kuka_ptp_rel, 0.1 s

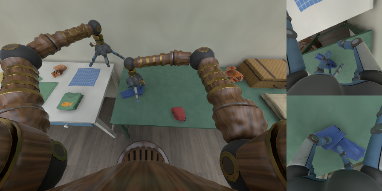R joints 12 86 -105 91 83 -81 -15, 643 62 853, 2 -12 -99, -10 99 -12, 29, tips 0 -24 178, 146 0 158, 0 25 179, -146 0 157. L joints 41 92 -95 72 93 -86 -128, 827 324 988, 0 0 -100, 94 35 0, 36, tips 0 28 179, 146 0 157, 0 -28 179, -146 0 157. Torso joints 315. Base. Head 0 56. Camera 110 3 1547, 55 0 -83, 1 -100 0

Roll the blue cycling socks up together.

R: PTP_REL {A1 1.09, A2 0.53, A3 0.42, A4 0.88, A5 0.73, A6 0.48, A7 -0.43}
R: GRIP(30.3)
L: GRIP(36.4)
